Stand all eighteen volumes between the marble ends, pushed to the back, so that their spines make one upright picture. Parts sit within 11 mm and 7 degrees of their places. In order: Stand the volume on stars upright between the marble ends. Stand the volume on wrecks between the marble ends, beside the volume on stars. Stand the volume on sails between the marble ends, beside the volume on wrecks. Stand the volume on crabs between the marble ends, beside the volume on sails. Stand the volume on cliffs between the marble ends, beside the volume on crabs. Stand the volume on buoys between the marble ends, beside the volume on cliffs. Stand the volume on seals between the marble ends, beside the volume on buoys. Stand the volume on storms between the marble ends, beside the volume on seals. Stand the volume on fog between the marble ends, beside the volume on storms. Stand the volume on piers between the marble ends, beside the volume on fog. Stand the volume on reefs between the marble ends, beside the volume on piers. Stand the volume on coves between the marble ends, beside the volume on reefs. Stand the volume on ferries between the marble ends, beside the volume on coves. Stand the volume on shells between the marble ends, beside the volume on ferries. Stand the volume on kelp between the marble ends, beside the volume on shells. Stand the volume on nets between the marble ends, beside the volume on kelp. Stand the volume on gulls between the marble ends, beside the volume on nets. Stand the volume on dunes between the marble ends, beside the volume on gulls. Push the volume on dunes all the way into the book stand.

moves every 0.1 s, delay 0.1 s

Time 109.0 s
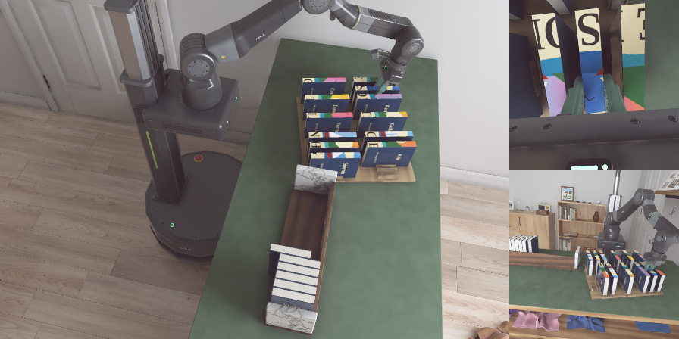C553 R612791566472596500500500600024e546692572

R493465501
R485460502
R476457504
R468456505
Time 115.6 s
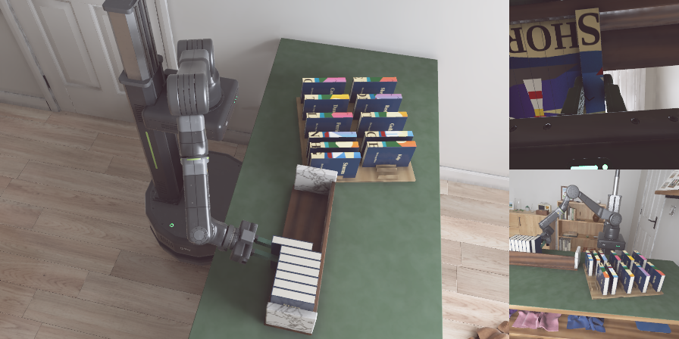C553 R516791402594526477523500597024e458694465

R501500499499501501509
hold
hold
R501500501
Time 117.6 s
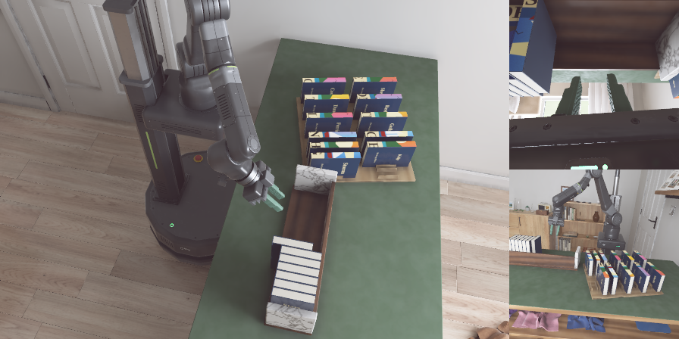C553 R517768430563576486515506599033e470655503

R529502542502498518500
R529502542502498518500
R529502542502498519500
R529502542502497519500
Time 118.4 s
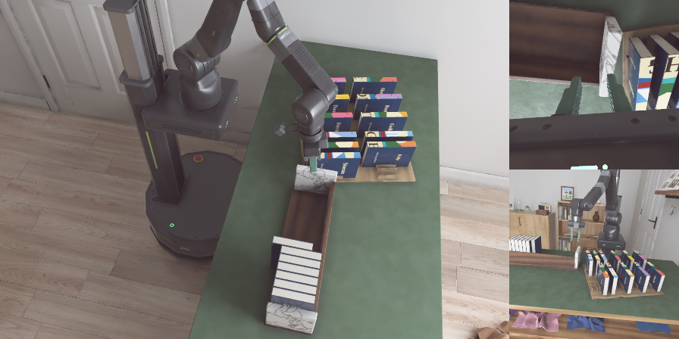C553 R545770467511599495505504600033e493651525

R529502539502498517500
R529504536502498517500
R530506531502498517500
R526507522502498514500
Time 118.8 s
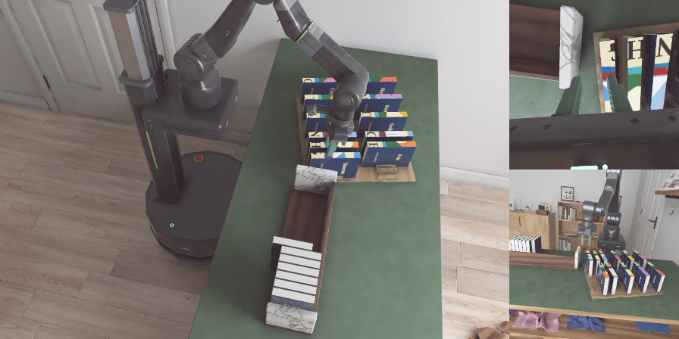C553 R556771481489599498502502600033e507657530

R518507512502498510500
R509504504501499505500
hold
hold
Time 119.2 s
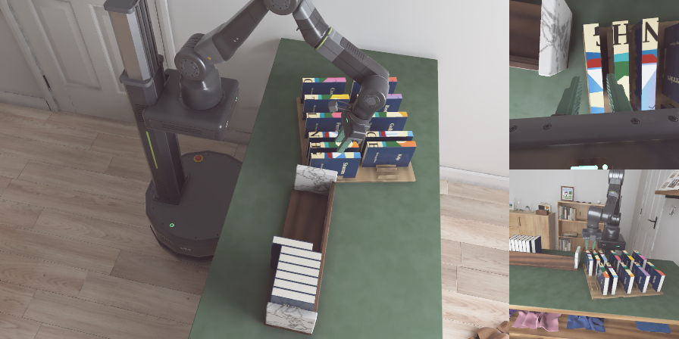C553 R565774487473596500499500600033e519665531

hold
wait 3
R499500500
hold
R499500500
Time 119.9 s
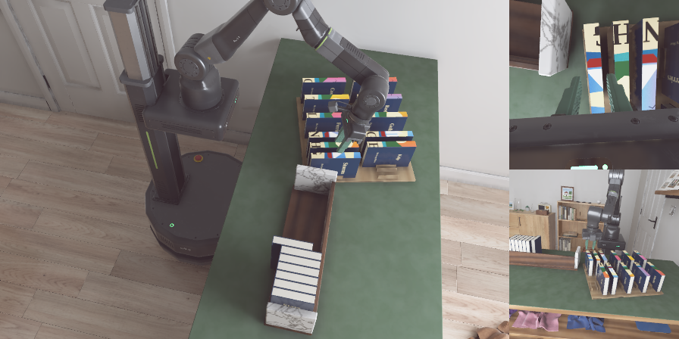C553 R565774487473596500499500600033e519665531

hold
hold
R498513501
R498526501
R498532501500501501500
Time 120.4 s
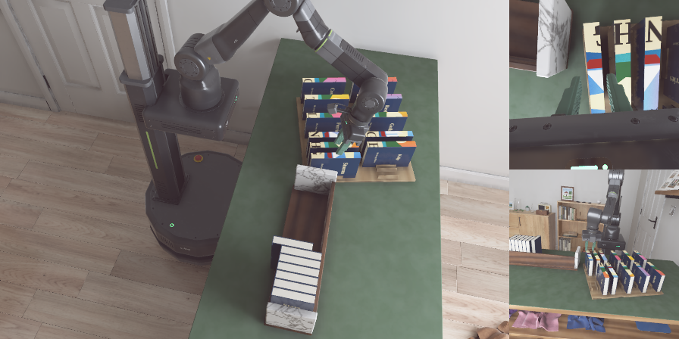C553 R565778487473596500499500600033e520666531

R499530500
R499525500
R499518501
R499509501
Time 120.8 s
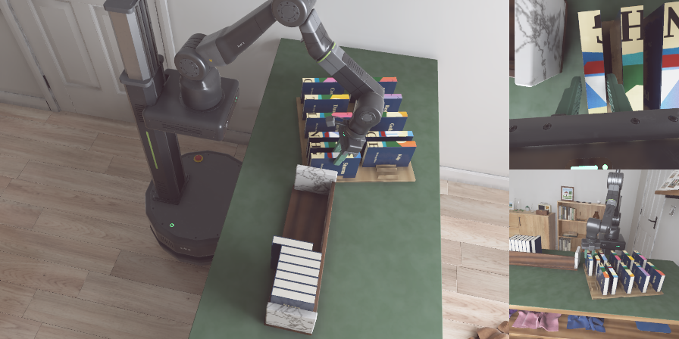C553 R565790487472596500500500600033e525672528

hold
hold
R499499501
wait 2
R499499501
hold
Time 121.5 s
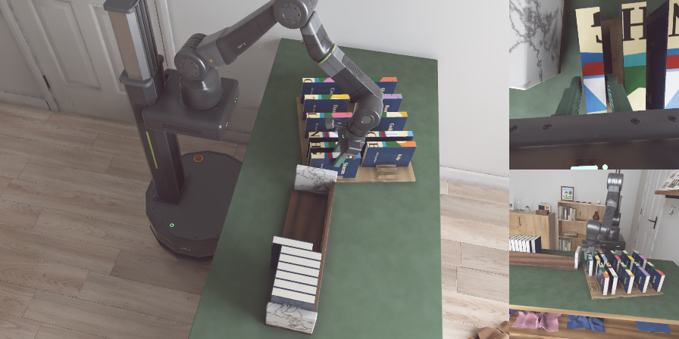C553 R565792487472596500500500600033e526673528

R499499501
hold
hold
R499499501500500500467
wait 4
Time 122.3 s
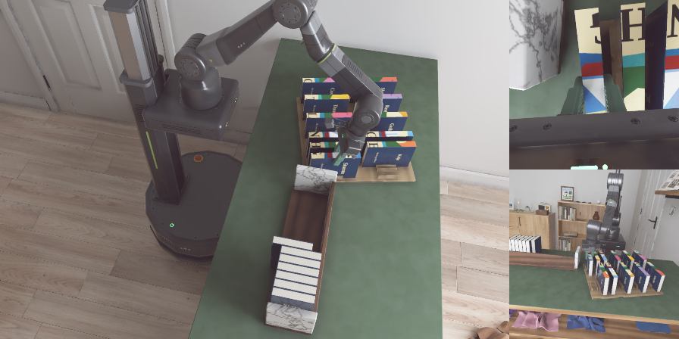C553 R565791487472596500500500600024e526673528

hold
R499494500
R499483500
R499468501499500497500
R498454501499500493500
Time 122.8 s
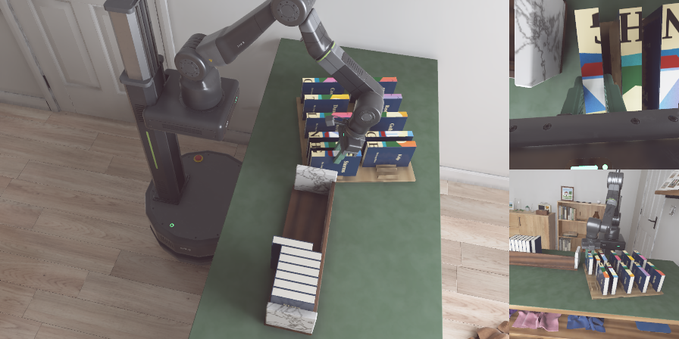C553 R565787487473596500500500600024e525672529

R497446502499501489500
R496445502499502486500
R494448499498502483500
R491451493498502482500
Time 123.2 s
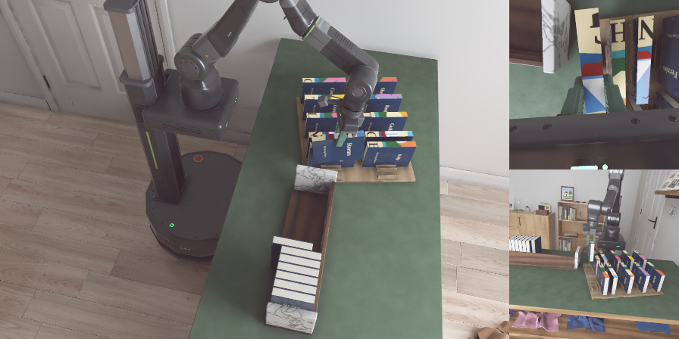C553 R563765487490600498502502600024e510657534

R486456484498502482500
R482464474498503483500
R478473466498503483500
R475483460498502483500
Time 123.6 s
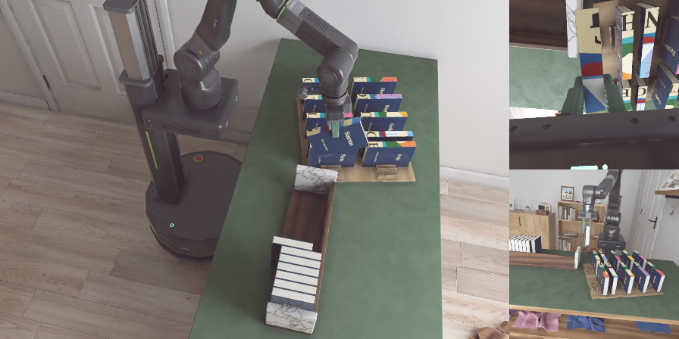C553 R557749479517598495506504600024e491646537

R472493458498502483500
R471502458498502483500
R471511461498502483500
R471518463498502483500
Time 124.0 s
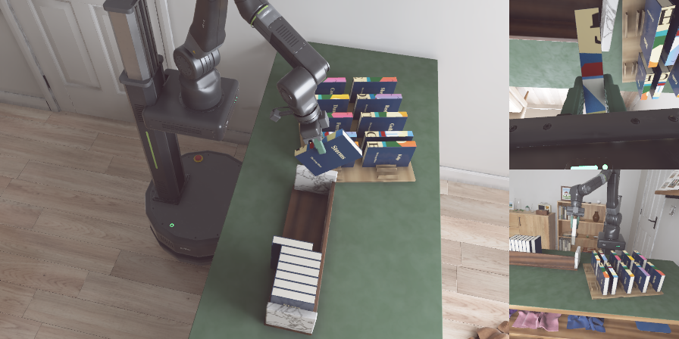C553 R545747461541591491510505599024e480643533

R472523466498503484500
R472527468498502484500
R474530470498502484500
R474532472498502485500
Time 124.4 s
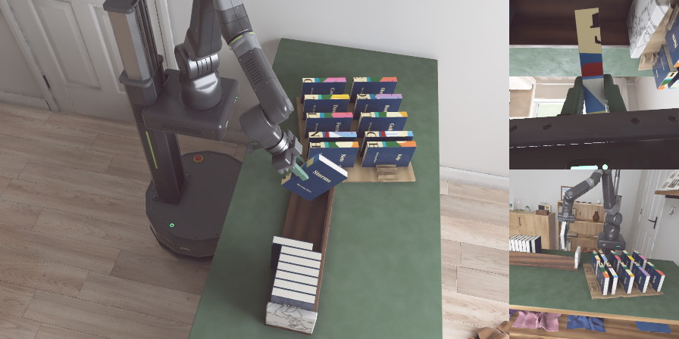C553 R534759446562578487514505599024e476647520

R475533474498502485500
R475533474498502485500
R474532472498502484500
R474531472498501484500
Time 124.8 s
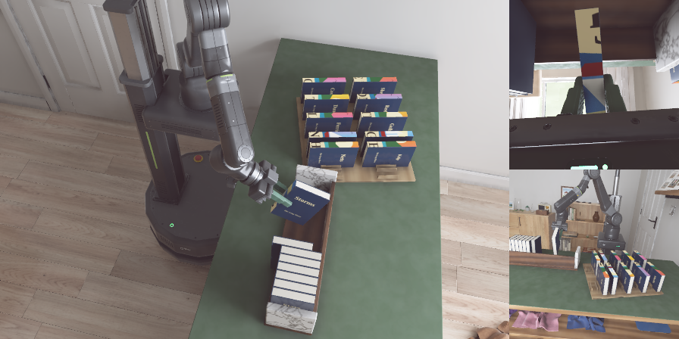C553 R523774434577562483519504598024e470657499

R475528470498502483500
R478523468498502482500
R481517468498502483500
R485511472498502485500
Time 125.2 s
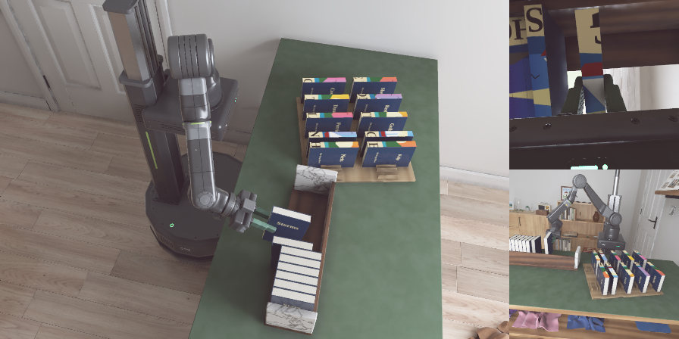C553 R513785420589540480522501598024e459675478

R490505481498502489500
R495501492
hold
hold
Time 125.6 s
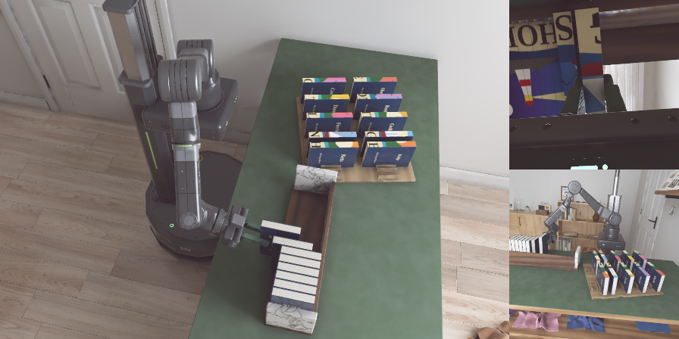C553 R509788413593528477524500597024e453686469

hold
R500498501500500499500
R501498501
hold
R501499501
hold
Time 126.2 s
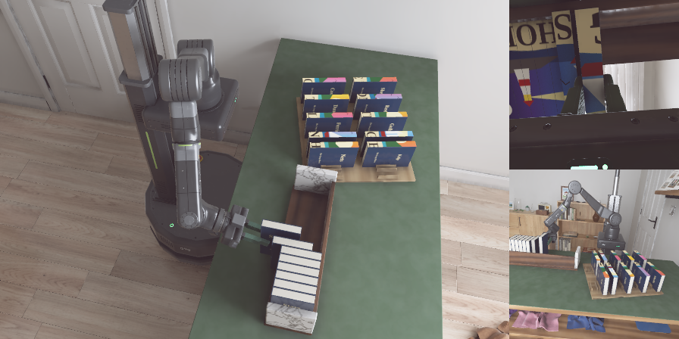C553 R509788413593528477524500597024e454686469

hold
R502503495
R504507490499500498500
R508506491
R510503494
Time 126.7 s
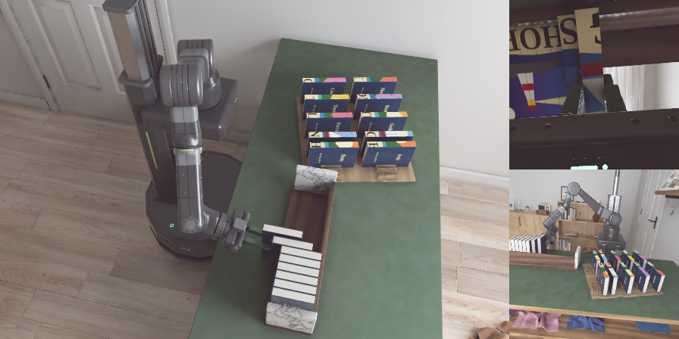C553 R510790410593527477524500597024e454689468

R512500496
R513500496
R512501496
R510501497
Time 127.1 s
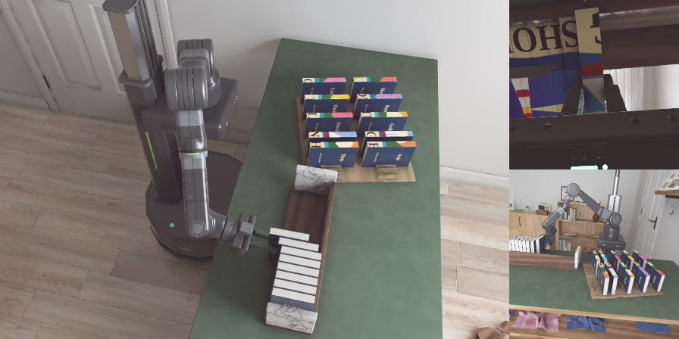C553 R515791409594527478523500597024e457691466

R506501498
R503500498
hold
hold
R501500499500501501510
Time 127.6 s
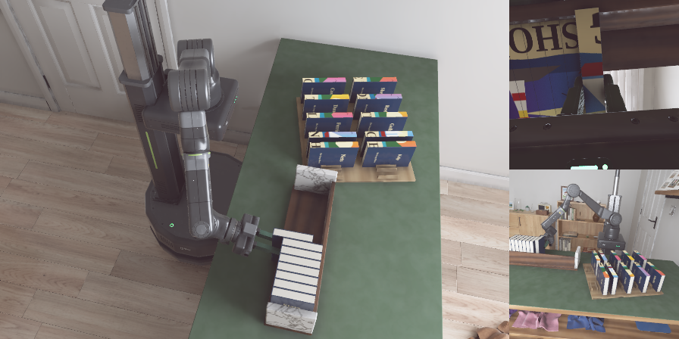C553 R517791408594526478523500597024e459692466

R501500499500501501509
hold
hold
R496498502
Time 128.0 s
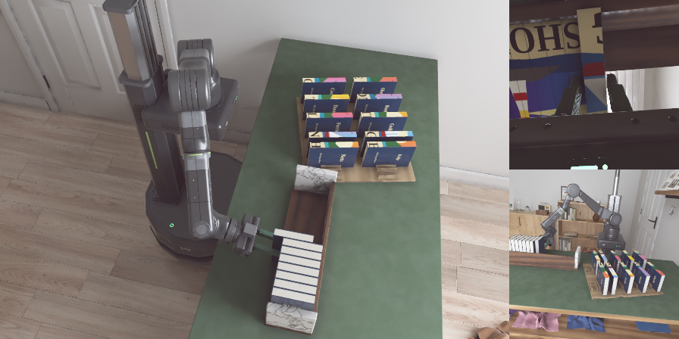C553 R517791408594527477523500597033e459692466

R486493504500500502500
R476487507500500504500
R470480509500499505500
R474472510501499508500
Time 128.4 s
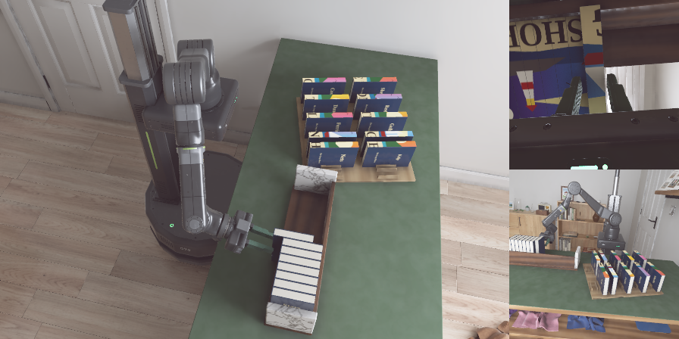C553 R510787409592531477523501597033e456688468

R486463511502498513500
R500459515502498516500
R510460521502497518500
R520467528502497518500
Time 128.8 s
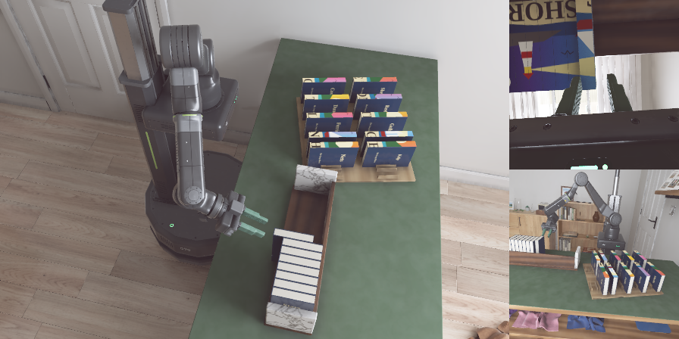C553 R506772415585548481521503598033e455671481

R528476534502498518500
R534483537502498517500
R536486538501497515500
R536488538501497515500
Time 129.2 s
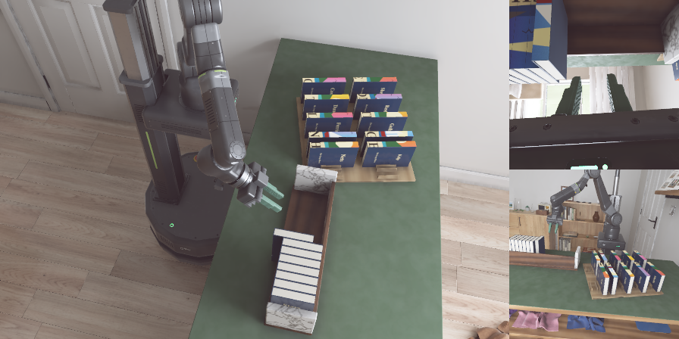C553 R518762429571569485516504599033e466655500

R536488539502498515500
R536489539502498515500
R536491538502498514500
R537495538502498514500
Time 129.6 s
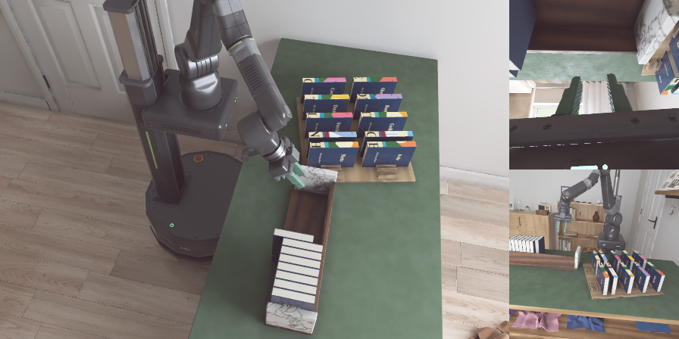C553 R534758445555583489512505599033e476648516

R538497538501498513500
R539500537501498513500
R539503537501499513500
R539506536502499512500
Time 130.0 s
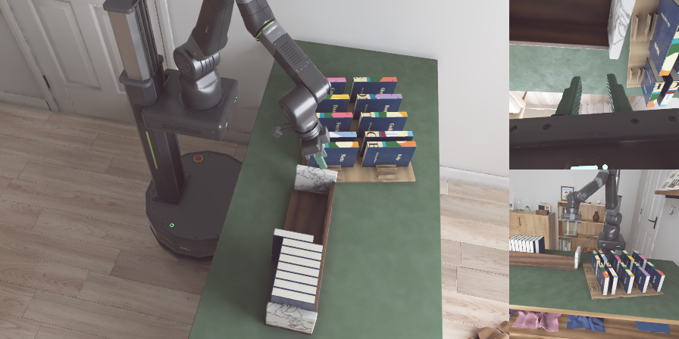C553 R551757460537592493508505600033e485647526

R539508535502499511500
R539511533501498510500
R540513532501498510500
R540515532501499510500
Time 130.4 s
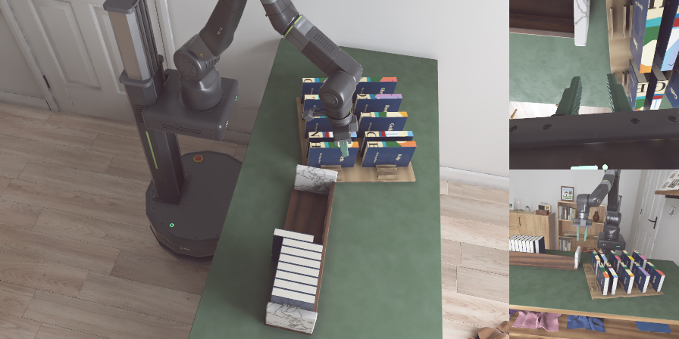C553 R568762474521598495505504600033e498651530

R539516531501499509500
R538517531501498509500
R539516531502498509500
R540515532501499509500
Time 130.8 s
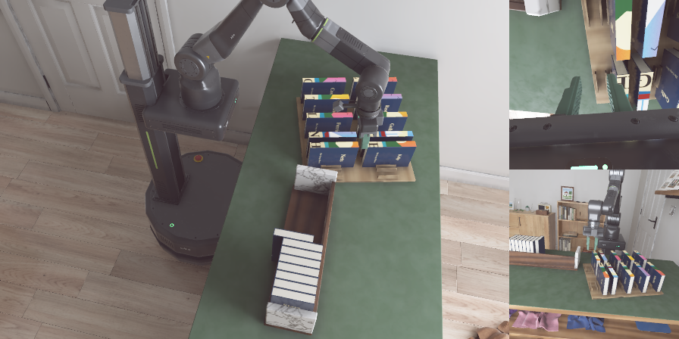C553 R584768486509600497503503600033e514660533

R539512533501499510500
R538508534501498510500
R538505534502498510500
R532502531502499509500
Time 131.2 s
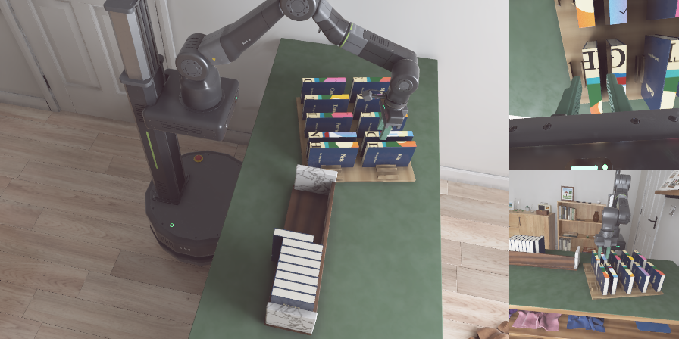C553 R603774501491600499500501600033e531674538

R522500523501499506500
R512499513500499503500
R504499505500500501500
hold
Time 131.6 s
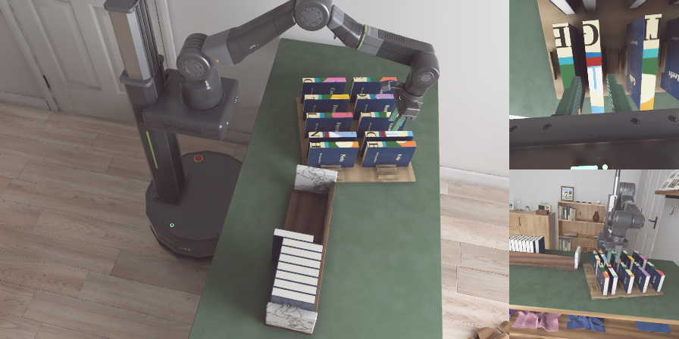C553 R612774510483599500499500600033e541685542

hold
R499499500
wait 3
R498499499
hold
R499499500
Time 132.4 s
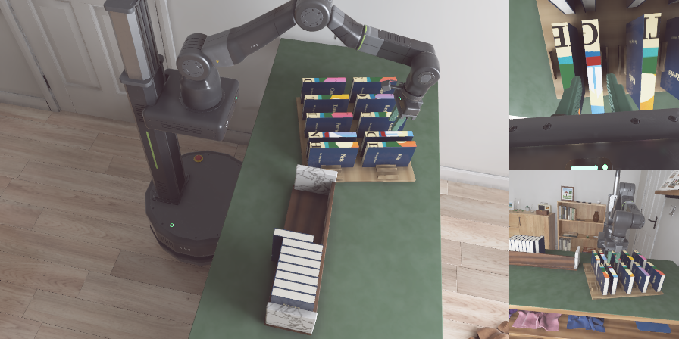C553 R612774509483599500500500600033e541686542

hold
R499501501
R499513500
R499526500
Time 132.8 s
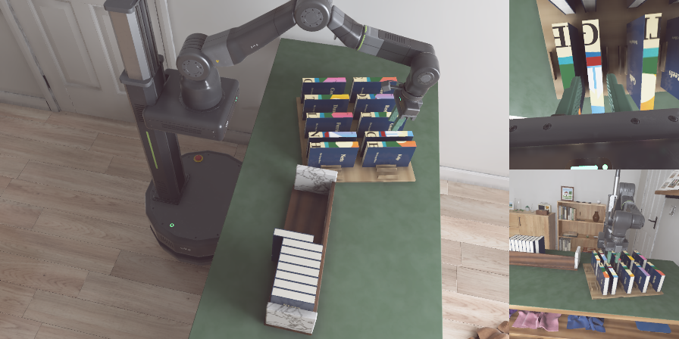C553 R612775509483599500500500600033e541686542

R499532500500500501500
R499530501
R499524501
R499518500
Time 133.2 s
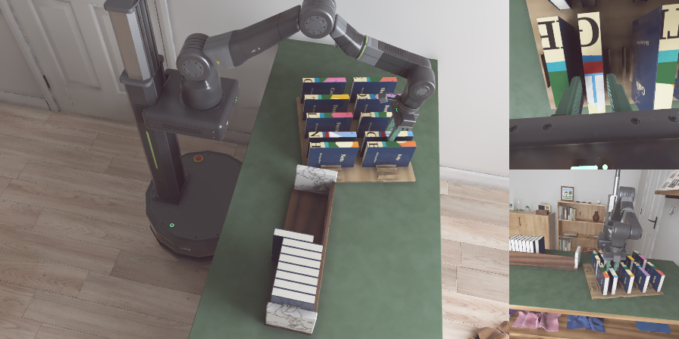C553 R612788510482598500500500600033e544692542

R499509500
hold
hold
R499499500500500499467
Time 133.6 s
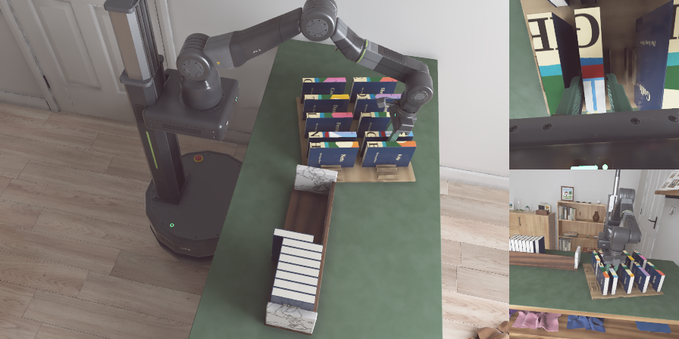C553 R612791510482598500500500600033e545694541

hold
R499499500500500500500
hold
hold
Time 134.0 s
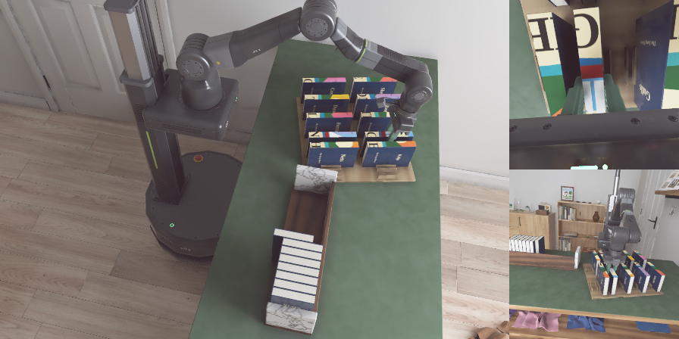C553 R612791509483599500500500600023e545693541

hold
R499498500
R499488500
R499475501
R499459504500500497500
R498448506499501494500
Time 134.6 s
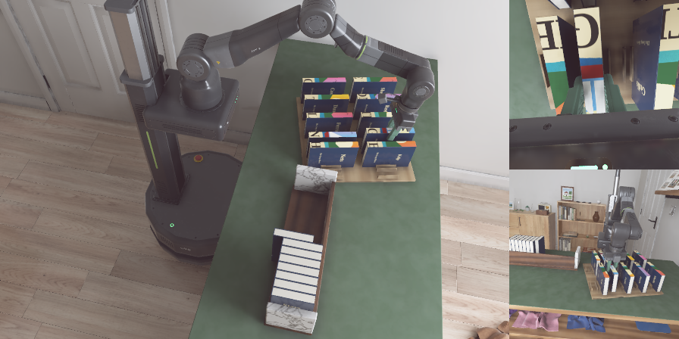C553 R612785510483599500500500600024e544691542

R495443506499501491500
R490446503499501489500
R482451494499501488500
R474457484499502489500
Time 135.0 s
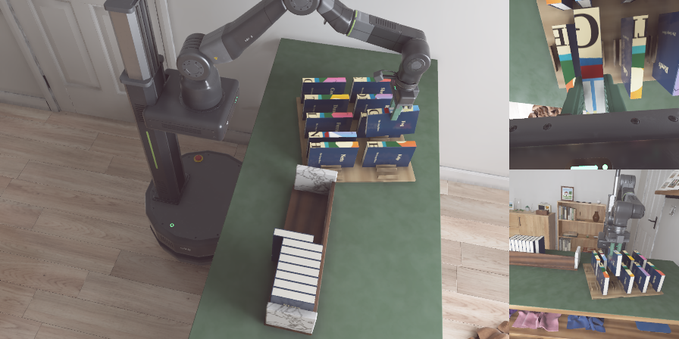C553 R610765512495600499501501600024e532674545

R467466475499502491500
R464474470499501492500
R462479467499501492500
R461481466499501492500
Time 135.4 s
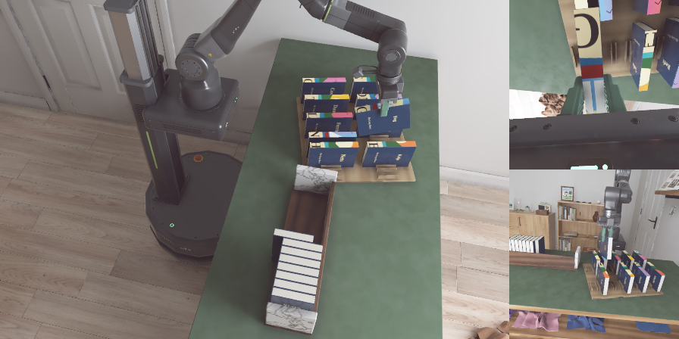C553 R595749500511599497503503600024e515658543

R460484466499501491500
R460487466499501490500
R460490466498502489500
R460494466498502489500
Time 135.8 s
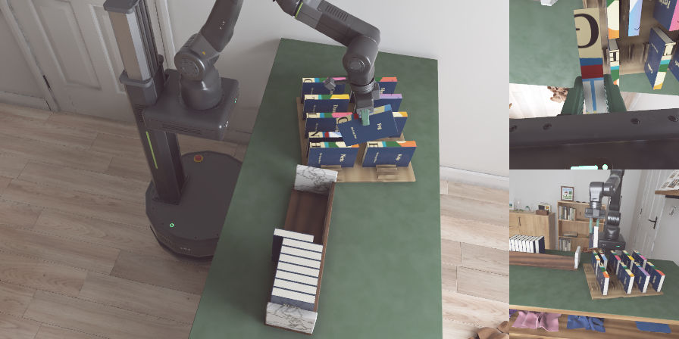C553 R579744486526597495505503600024e498649539

R460498466498502487500
R460502466498502486500
R460506466498502485500
R461510467498502484500
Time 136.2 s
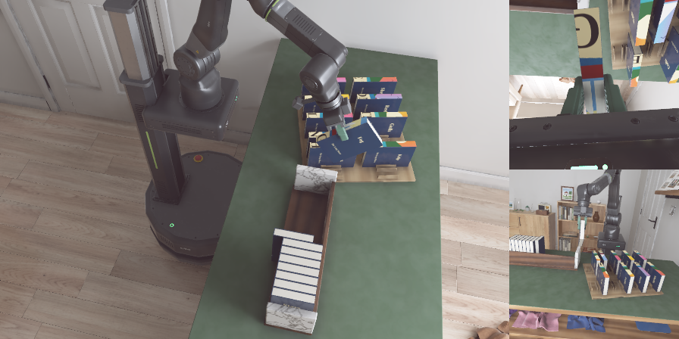C553 R564744473542591492509505600024e485644537

R462513468498502483500
R462516469498502482500
R462518470498502482500
R463517470498502482500
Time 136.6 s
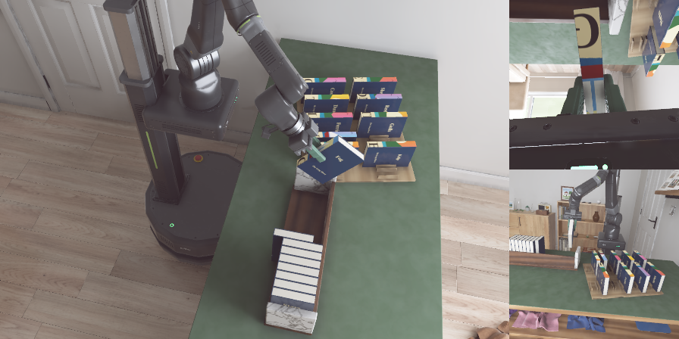C553 R545751457566575488514505599024e476644528

R463517470498502482500
R463516469498502482500
R463517469497502481500
R463518469497503481500
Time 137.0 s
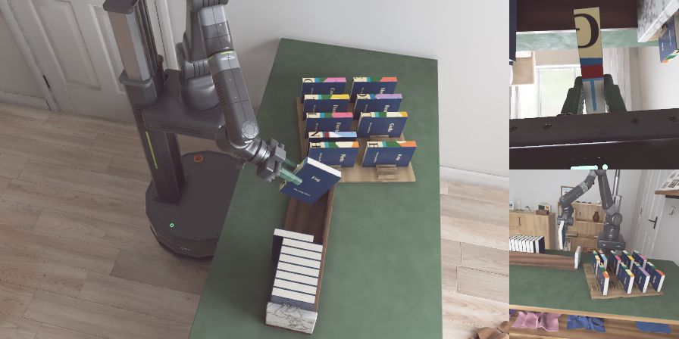C553 R529759444582554483518503598024e469650511

R466523470498503483500
R471528470498502485500
R478534471498501486500
R483538473499501488500
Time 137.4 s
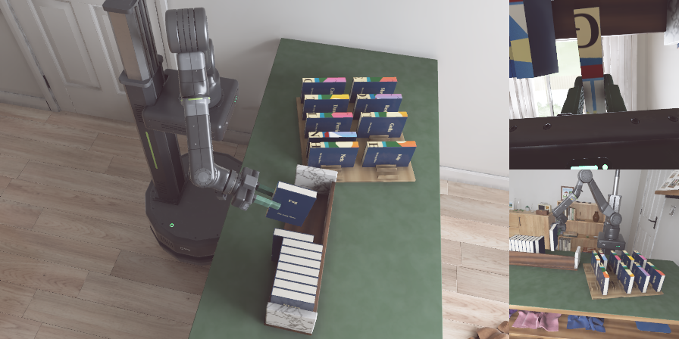C553 R517768432592535479521502598024e459664488

R488538476499502490500
R492533480499502492500
R495522488499501495500
R498510494
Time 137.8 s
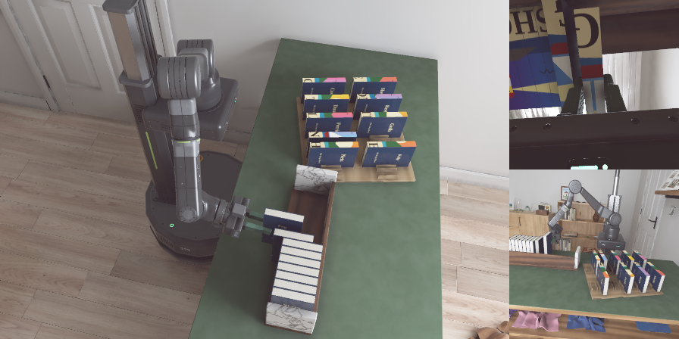C553 R511786420595519477524500597024e453685470

R499502499
R500500501500500499500
hold
hold
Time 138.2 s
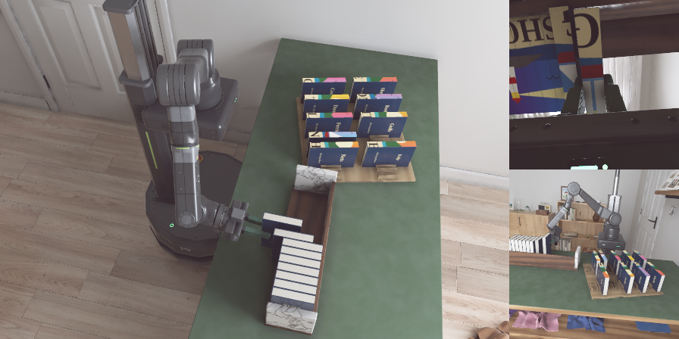C553 R510788419596518477524500597024e452689468

hold
hold
hold
R501498502
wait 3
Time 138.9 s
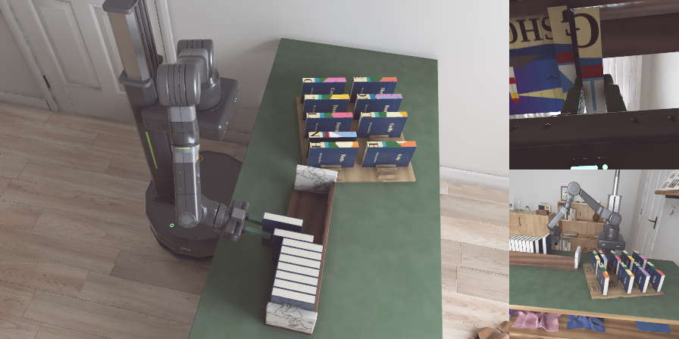C553 R511787419596518477524500597024e452689468

R501503495499500499500
R504507490
R508507490
R511504493
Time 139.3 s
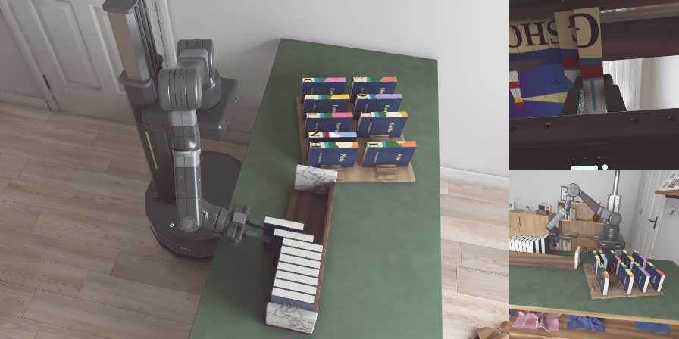C553 R512790416596518477523501597024e453691466

R513501496
R515500496
R513500496
R510501497
